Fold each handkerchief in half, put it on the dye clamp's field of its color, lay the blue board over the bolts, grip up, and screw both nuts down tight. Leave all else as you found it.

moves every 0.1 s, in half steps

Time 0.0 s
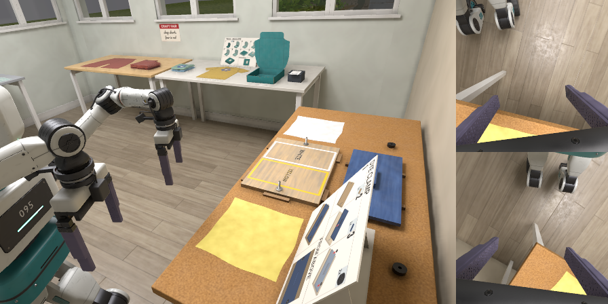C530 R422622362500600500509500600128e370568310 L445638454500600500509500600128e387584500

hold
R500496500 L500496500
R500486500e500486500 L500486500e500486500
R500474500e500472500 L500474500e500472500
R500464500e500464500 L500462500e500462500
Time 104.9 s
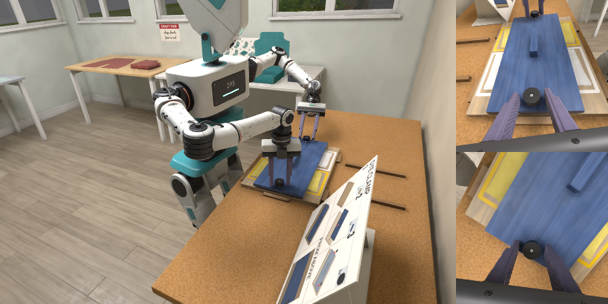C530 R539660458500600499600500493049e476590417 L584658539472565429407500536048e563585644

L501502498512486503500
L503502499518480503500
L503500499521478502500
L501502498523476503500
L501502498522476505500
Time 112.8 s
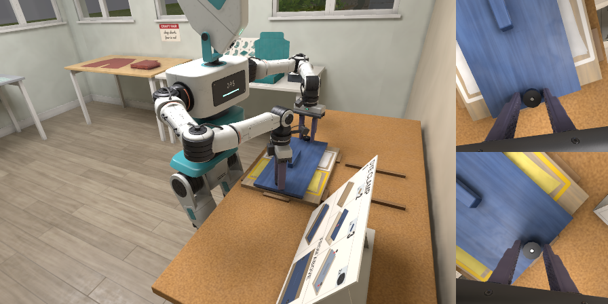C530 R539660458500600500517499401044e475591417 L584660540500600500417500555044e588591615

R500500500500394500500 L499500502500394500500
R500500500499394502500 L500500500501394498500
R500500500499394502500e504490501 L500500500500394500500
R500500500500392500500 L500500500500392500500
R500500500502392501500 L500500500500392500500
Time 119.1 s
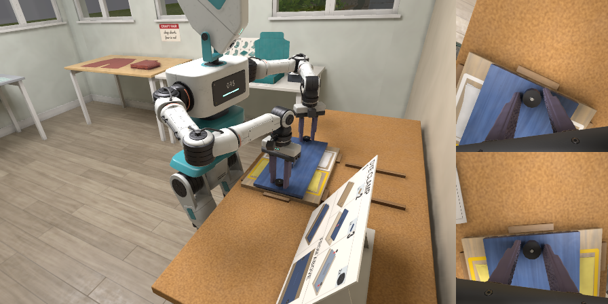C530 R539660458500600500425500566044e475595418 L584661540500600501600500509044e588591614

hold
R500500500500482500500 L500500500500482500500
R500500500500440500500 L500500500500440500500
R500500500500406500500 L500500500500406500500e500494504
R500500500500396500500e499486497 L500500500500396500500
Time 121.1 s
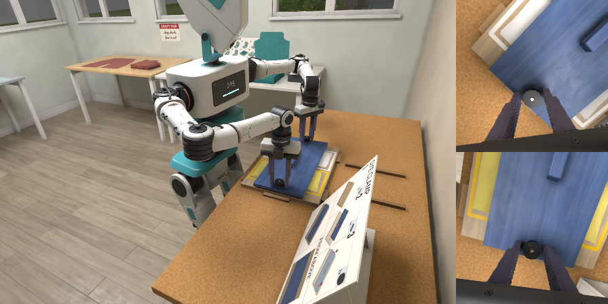C530 R539660458500600499596500474044e475591417 L584661540500600500415500448044e588591615

R500500500502394501500 L500500500503394499500
R500500500502394501500e502490501 L500500500500394500500
R500500500500394500500 L500500500500392500500
R500500500500392500500 L500500500500392500500
R500500500500392500500 L500500500501394498500
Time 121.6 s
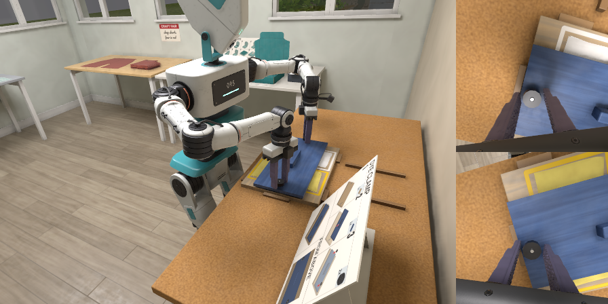C530 R539661458500600500572500569044e475589417 L584661540499600500501500400044e588592615

R500500500500394500500 L500500500501394498500
R500500500500394500500 L498500499500394500500e501496498
R500500500498394499500 L500500500500394500500
R500500500498394499500 L500500500500394500500
R500500500500410500500 L500500500500410500500
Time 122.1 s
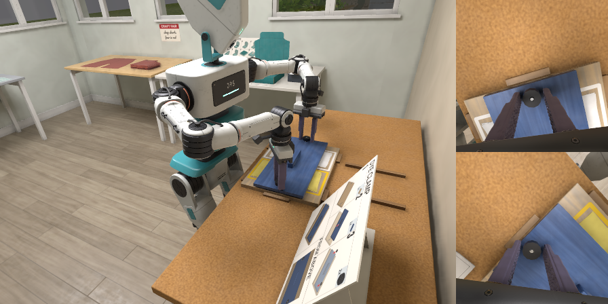C530 R539661458500600500480500598044e475589417 L584661540500600500585500447044e588592615

R500500500500452500500 L500500500500452500500
hold
hold
R500500500499502502460 L500500500502502501460
R500500500499500502460 L500500500502500501460
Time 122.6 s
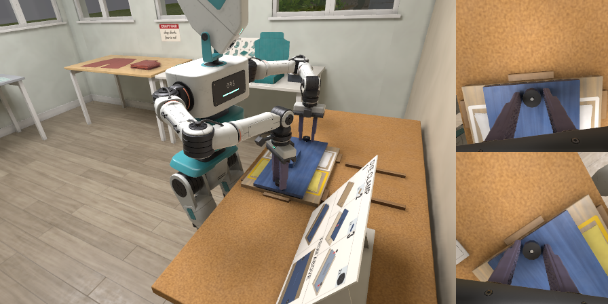C530 R539660458500600500468500595044e475589417 L584661540499600501591501458044e588592614

R502500501500500500460 L500500500500500500460
hold
R500500500500500500466 L500500500500500500490
L500500500500500500490
R500500500500504500500 L500500500500504500490
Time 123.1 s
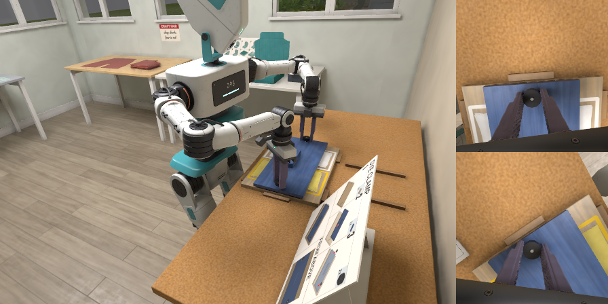C530 R539661458500600499468500595033e476589417 L584661540499600501591501458033e588592614

R500500500500538500500 L500500500500538500500
R500500500501580498500 L500500500498580499500
R500500500501600498500e498496499 L500500500498600499500e499492502
R500500500500606500500 L500500500500606500500
R500500500500606500500 L500500500500608500500
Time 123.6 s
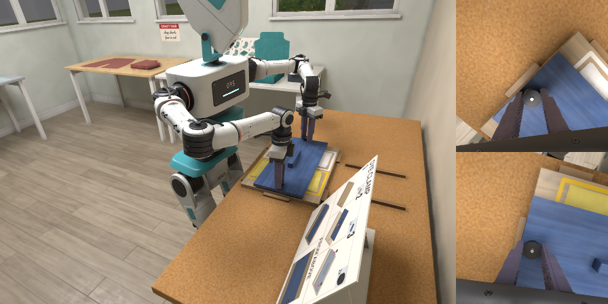C530 R539661458500600500547500588033e476588417 L584661540500600501532501405033e588592614

R500500500500606500500 L500500500500606500500
R500500500500606500500 L500500500499606502500
R500500500500608500500 L500500500499608502500
R500500500500608500500 L500500500500606500500
R500500500500606500500 L500500500498606499500e499492502
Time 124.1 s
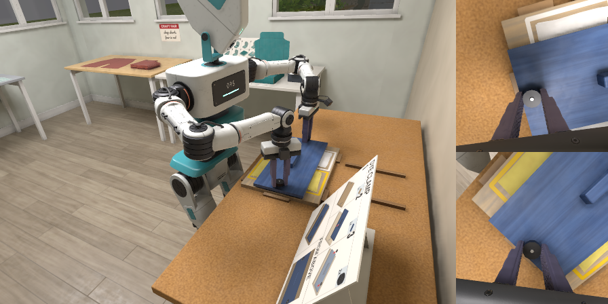C530 R539661458500600500599500515033e476590417 L584661540500600501444501417033e588592614

R500500500500606500500 L500500500499608502500
R500500500500606500500 L500500500499608502500
R500500500500608500500e500496500 L500500500499606502500
R500500500498608499500 L500500500499606502500
R500500500498606499500 L500500500499606502500
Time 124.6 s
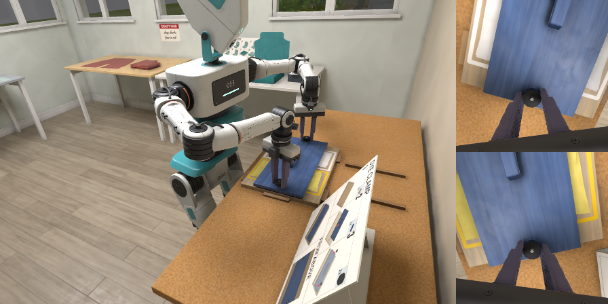C530 R539661458500600500556500417033e476590417 L584661540500600501401500516033e588591614

R500500500500606500500 L500500500499606502500
R500500500501606498500 L500500500499606502500
R500500500498606499500 L500500500499608502500
R500500500498608499500 L500500500499608502500e500496500
R500500500500608500500 L500500500500606500500
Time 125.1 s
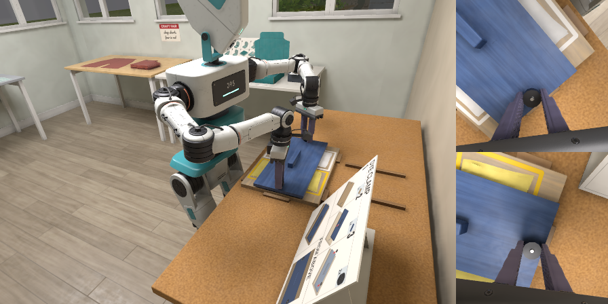C530 R539661458500600500458500409033e475592417 L584661540500600500463500593033e588591615

R500500500500606500500 L500500500500606500500
R500500500498606499500e502498501 L500500500502606501500
R500500500500606500500 L500500500500606500500
R500500500500608500500 L500500500500608500500e501494498
R500500500500608500500 L500500500500608500500
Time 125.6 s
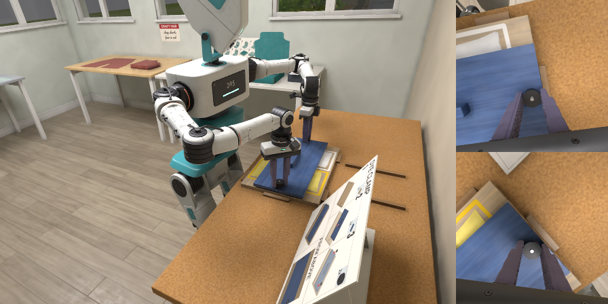C530 R539661458500600500401500490033e475593418 L584661540500600500561500579033e588590615

R500500500500606500500 L500500500500606500500
R500500500500606500500 L500500500500606500500
R500500500500604500500 L500500500500604500500
R500500500500570500500 L500500500500570500500
R500500500500526500500 L500500500500526500500
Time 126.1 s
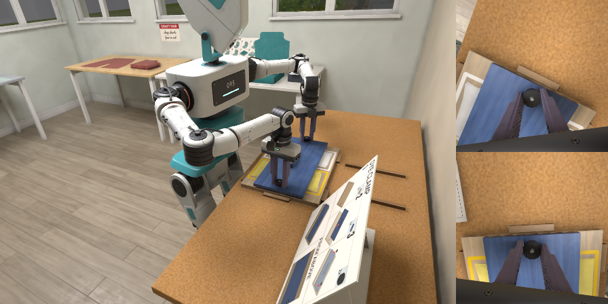C530 R539661458500600500425500566033e475595418 L584661540500600500600500510033e588591615

hold
hold
R500498500500500500511 L500500500500500500511
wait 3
R500500500
hold
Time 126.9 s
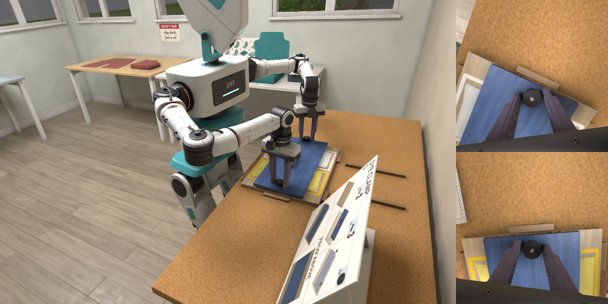C530 R539661458500600500425500566044e475595418 L584661540500600500600500509044e588591615

R500502500500484500500 L500500500500484500500
R500500500500442500500 L500500500500442500500e501496498
R500500500500406500500 L500500500500406500500
R500500500500394500500 L500498500500394500500
R500500500500394500500e499486497 L500500500500394500500
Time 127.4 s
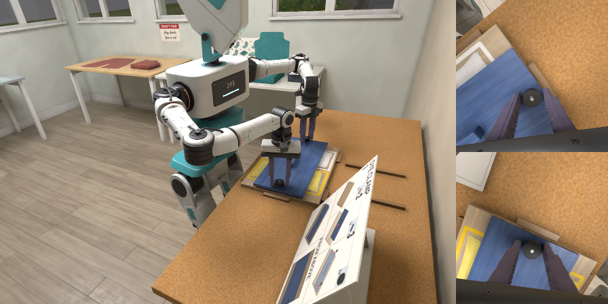C530 R539661458500600500401500511044e475594418 L584661540500600500576500565044e588591615

R500500500500394500500 L499500502500394500500e499498502
R500500500500394500500 L499500502500394500500
R500500500500394500500 L500500500500394500500
R500500500500394500500 L500502500500394500500
R500500500500392500500 L501500498500394500500
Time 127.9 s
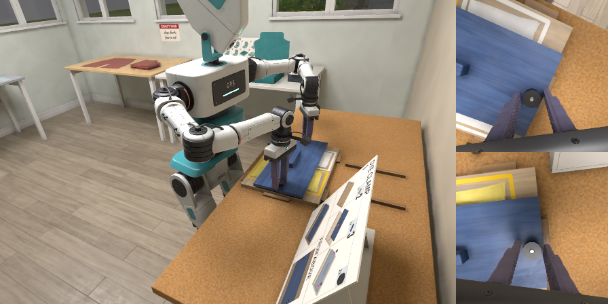C530 R539661458500600500439500421044e475592417 L584661540500600500484500599044e588591615

R500500500500392500500 L501500498500394500500e501498496
R500500500500394500500 L500500500500392500500
R500500500500394500500 L500498500500394500500
R500500500500394500500 L497500501500394500500
R500500500500394500500 L500500500500394500500
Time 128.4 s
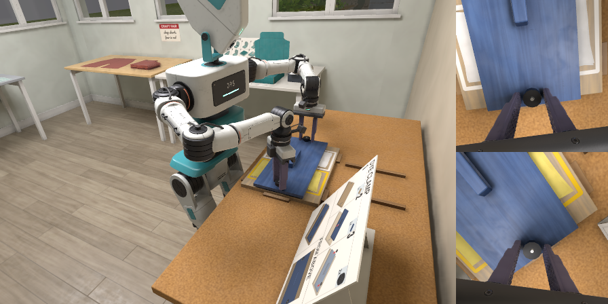C530 R539661458500600499537499407044e475591417 L584661540500600501407500537044e588591614

R500500500500394500500 L500500500500394500500e500496500
R500500500500394500500 L500500500500394500500
R500500500499394502500 L500500500500394500500
R500500500499394502500 L500500500501392498500
R500500500502394501500 L500500500501392498500
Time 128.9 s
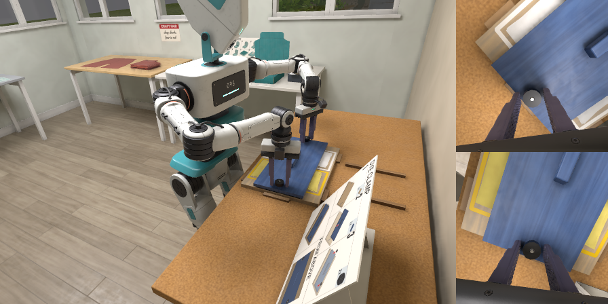C530 R539661458500600499599500483044e476590417 L584661540500600501420500440044e588592615

R500500500502394501500 L500500500500394500500
R500500500500394500500 L500500500500394500500e500496500
R500500500500392500500 L500500500500394500500
R500500500500392500500 L500500500500394500500
R500500500500394500500e504488501 L500502500500394500500
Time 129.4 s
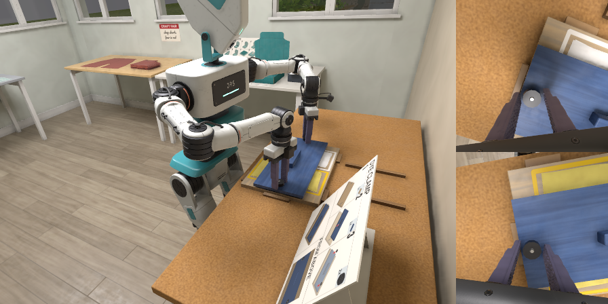C530 R539661458500600500565500576044e475590417 L584661540499600500510500401044e588592615

R500500500500394500500 L500500500501394498500
R500498500498394499500 L500500500502394501500
R500500500498394499500 L500500500502394501500
R500500500499410502500 L500500500500410500500e500496500
R500500500499452502500 L500500500500452500500
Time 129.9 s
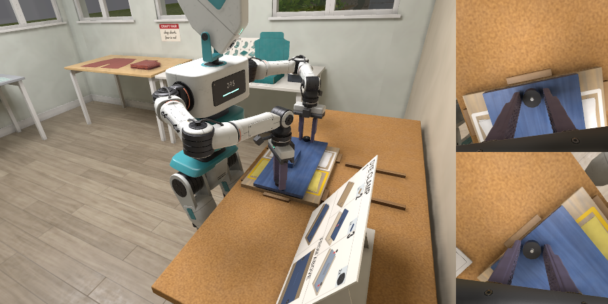C530 R539661458500600500474500596044e476588417 L584661540499600500588501453044e588592615

hold
hold
R500500500500502500460 L500500500500500500460
R500500500500500500460 L500500500500500500460
R500500500500500500460 L500500500500500500460
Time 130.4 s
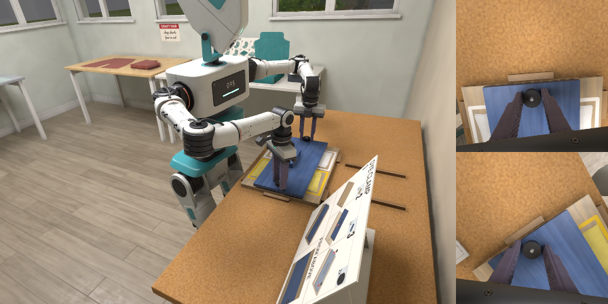C530 R539661458500600499468500595044e476588418 L584661540499600500591501458033e588592615

L500500500500500500464
hold
R500500500500500500490
R500500500500502500490 L500500500500504500500
R500500500500536500490 L500500500500538500500
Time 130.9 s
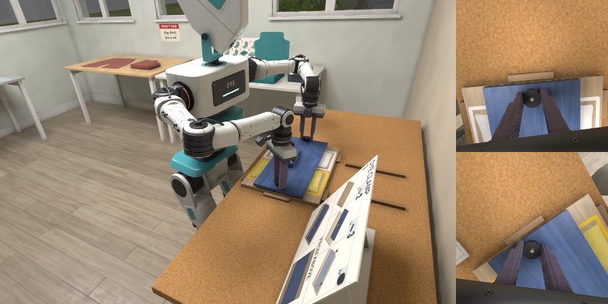C530 R539661458500600499473501596033e476588418 L584661540499600500589501453033e588592615

R500500500501580498500 L500500500500580500500
R500500500501602498500 L500500500500600500500
R500500500500606500500 L500500500498604499500
R500500500500608500500 L500500500498606499500
R500500500500608500500 L500500500500608500500e501496498
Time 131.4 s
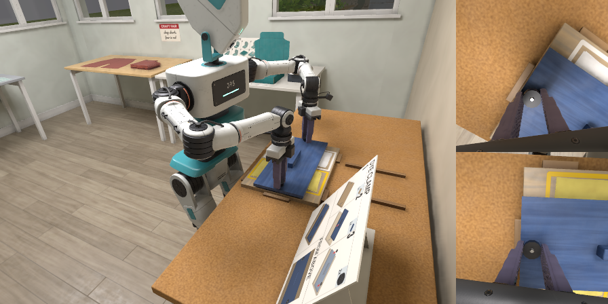C530 R539661458500600499565500576033e476589417 L584661540500600501512501401033e588592614

R500500500500606500500 L500500500499608502500
R500500500501606498500 L500500500499606502500
R500500500501606498500e500496500 L500500500500606500500
R500500500501606498500 L500500500498606499500e499494502
R500500500501606498500 L500500500499606502500
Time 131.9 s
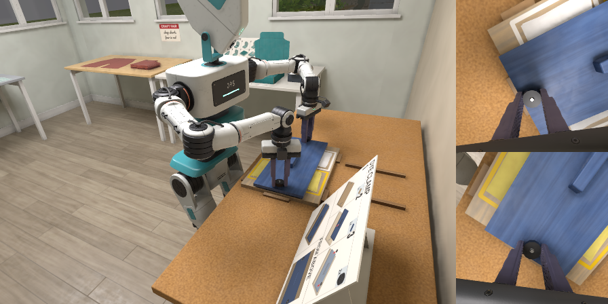C530 R539661458500600500599500485033e476589417 L584661540500600501421500439033e588591614

R500500500500608500500 L500500500499606502500
R500500500500608500500 L500500500499608502500
R500500500498606499500 L500500500499608502500
R500500500498606499500 L500500500499606502500
R500500500501606498500 L500500500499606502500e500494500
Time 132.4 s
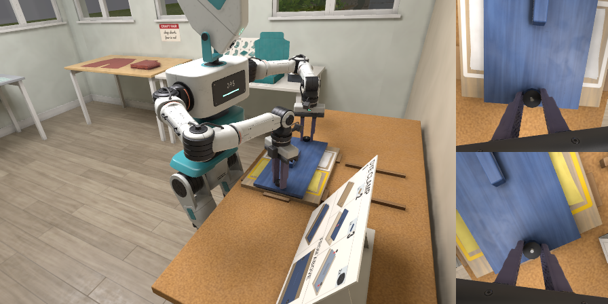C530 R539661458500600500538500407033e476591418 L584661540500600500407500536033e588592614

R500500500499606497500 L500500500499606502500
R500500500498608499500 L500500500499606502500
R500500500500608500500 L500500500500606500500
R500500500500606500500 L500500500500606500500
R500500500500606500500e502498501 L500500500500608500500e501494498
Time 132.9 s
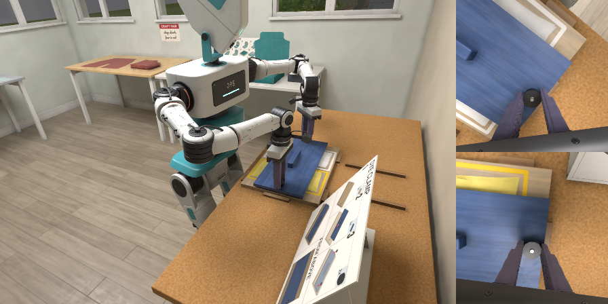C530 R539661458500600500440500420033e475593417 L584661540500600500482500598033e588591615

R500500500500606500500 L500500500500608500500
R500500500500606500500 L500500500500606500500
R500500500500606500500 L500500500500606500500
R500500500500608500500 L500500500500606500500
R500500500500608500500 L500500500500608500500
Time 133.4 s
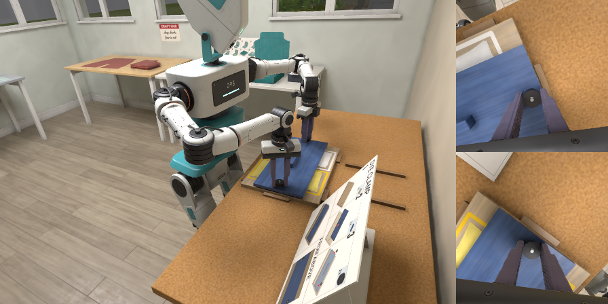C530 R539661458500600500401500510033e475594418 L584661540500600500575500566033e588591615

R500500500500606500500 L500500500499608502500e500494500
R500500500500602500500 L500500500499604502500
R500500500500570500500 L500500500500568500500
R500500500500528500500 L500500500500526500500
hold
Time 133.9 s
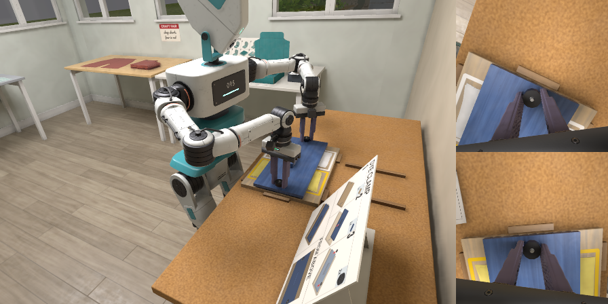C530 R539661458500600500425500567033e475595418 L584661540500600500600500509033e588590615

hold
R500500500500500500511 L500500500500500500511
hold
hold
hold
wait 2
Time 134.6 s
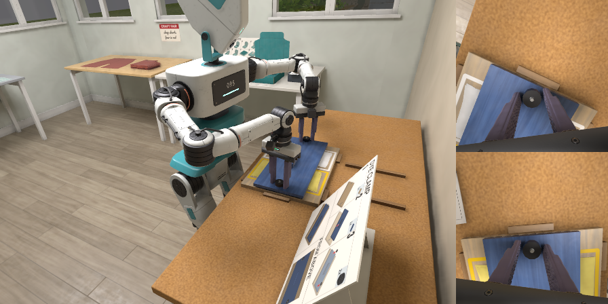C530 R539661458500600500425500567044e475595418 L584661540500600500600500509044e588590615

R500500500500496500500 L500500500500496500500
R500500500500462500500 L500500500500462500500
R500500500500420500500 L500500500500420500500
R500500500500398500500 L500500500500400500500
R500500500500394500500 L500500500500394500500
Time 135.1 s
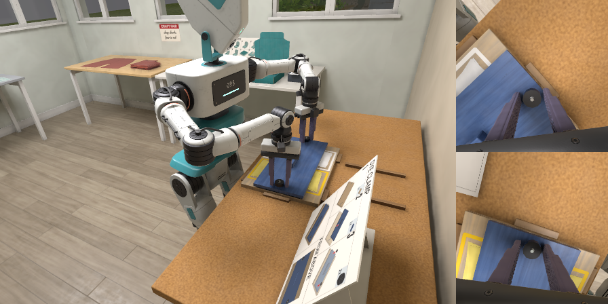C530 R539661458500600500402500521044e475594418 L584661540500600500583500556044e588591615

R500500500500394500500e501488498 L500500500500394500500e500496496
R500500500500394500500 L500500500500394500500
R500500500500394500500 L500500500500392500500
R500500500500394500500 L500500500500392500500
R500500500500394500500 L500500500500394500500
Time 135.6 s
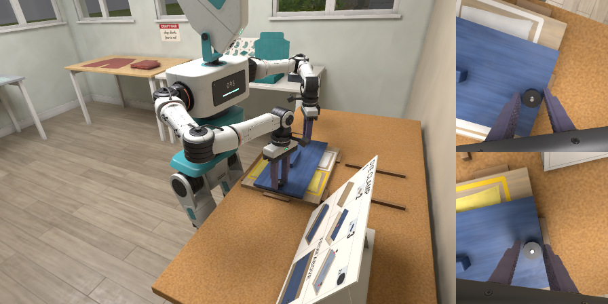C530 R539661458500600500431500427044e475592418 L584661540500600500493500600044e588591615

R500500500500394500500 L500500500500394500500e500498500
R500500500500392500500 L500500500500394500500
R500500500500392500500 L500500500500394500500
R500500500500394500500 L500500500500394500500
R500500500500394500500 L500500500500394500500
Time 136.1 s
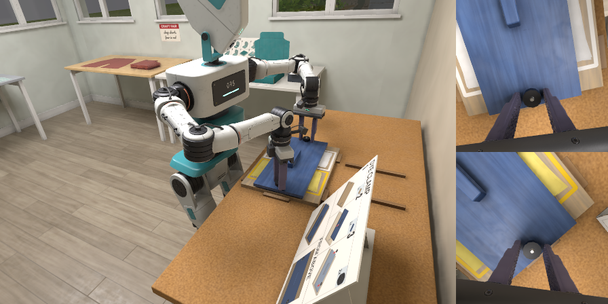C530 R539661458500600500527499404044e475591417 L584661540500600500411500546044e588591615

R500500500500394500500 L500500500500394500500e500498500
R500500500499394502500 L500500500500394500500
R500500500499394502500 L500500500500394500500
R500500500500394500500e502492501 L500500500500394500500
R500500500502394501500 L500500500501392498500
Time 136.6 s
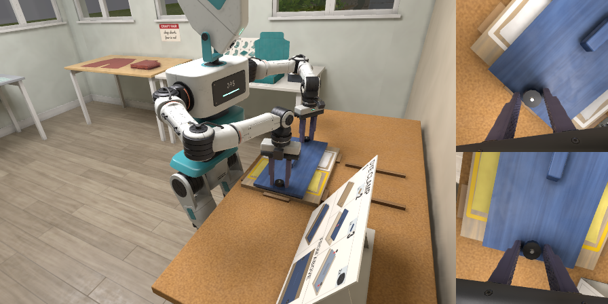C530 R539661458500600499596499473044e475590417 L584661540499600500414499448044e588592615

R500500500502394501500 L500500500501392498500e501494496
R500500500500394500500 L500500500500394500500
R500500500500394500500 L500498500500394500500
R500500500500392500500 L500500500500394500500
R500500500500392500500 L500502500500394500500
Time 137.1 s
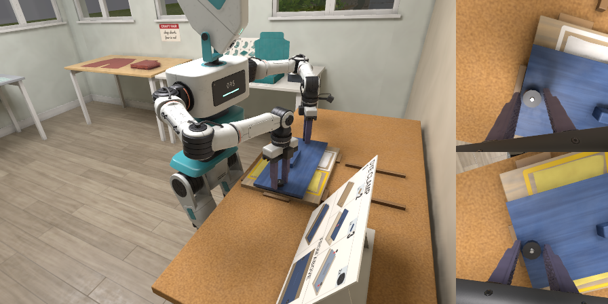C530 R539661458500600500573500569044e475590417 L584661540500600500501500400044e588592615

R500500500500394500500 L500500500500394500500
R500500500498394499500 L500498500500394500500
R500500500498394499500 L500500500502394501500
R500500500499396502500e504490501 L500500500502396501500e502498494
R500500500499430502500 L500500500500430500500
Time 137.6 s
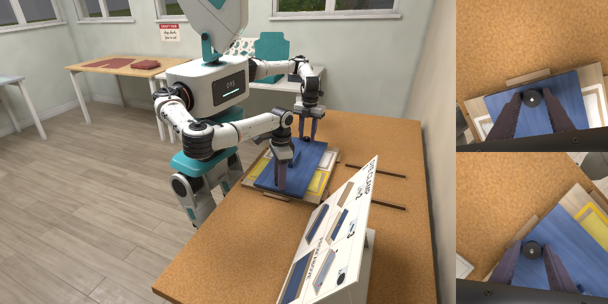C530 R539661458500600500479500598044e476588417 L584661540499600501585501448044e588592615

R500500500500474500500 L500500500500474500500
R500500500
hold
R500500500500502500460 L500500500500500500460
R500500500500500500460 L500500500500500500460
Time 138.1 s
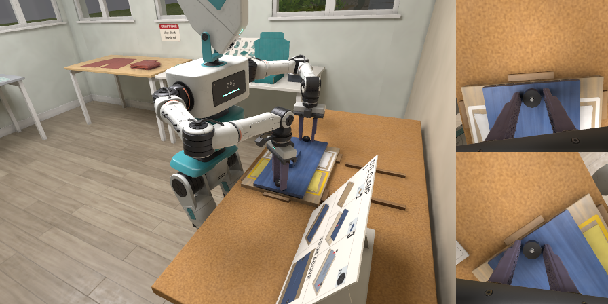C530 R539661458500600500468500595044e476588417 L584661540499600500591501459044e588592615

R500500500500500500460 L500500500500500500460
L500500500500500500460
R500500500500500500469
hold
R500500500500502500500 L500500500500504500500
R500500500500530500500 L500500500500536500500
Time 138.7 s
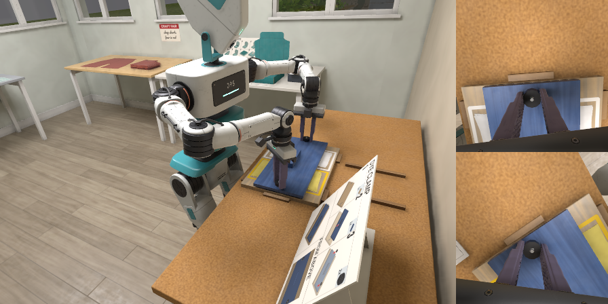C530 R539661458500600500469500595031e476588417 L584661540499600500591501458031e588592615

R500500500500568500500 L500500500500576500500
R500500500500590500500 L500500500500596500500
R500500500500598500500 L500500500500600500500
R500500500500600500500 L500500500500600500500e501492503
R500500500500600500500 L500500500499600502500
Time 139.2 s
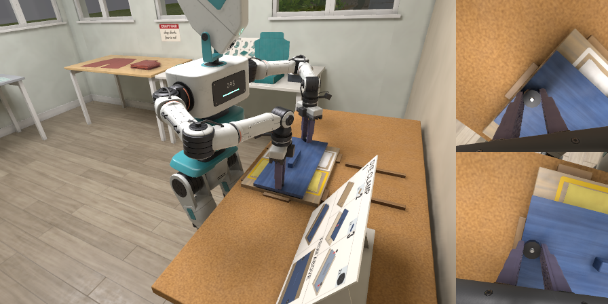C530 R539661458500600500548500588031e476589417 L584661540500600501527501404031e588592614

R500500500500600500500 L500500500499600502500
R500500500500600500500 L500500500499600502500
R499500502500600500500e500496500 L500500500500602500500
R499500502500600500500 L500500500499602502500
R499500502500600500500 L500500500499600502500
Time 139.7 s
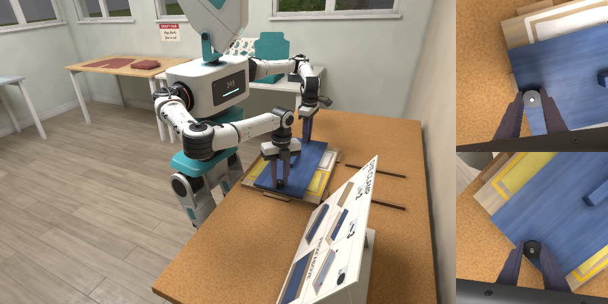C530 R539661458500600500598500520031e475590417 L584661540500600501443501418031e588591614

R500500500500602500500 L500500500499600502500
R500500500500602500500 L500500500497600501500
R500500500498600499500 L500500500497600501500
R500500500498600499500 L500500500499600502500e501492498
R502500501500600500500 L500500500499602502500
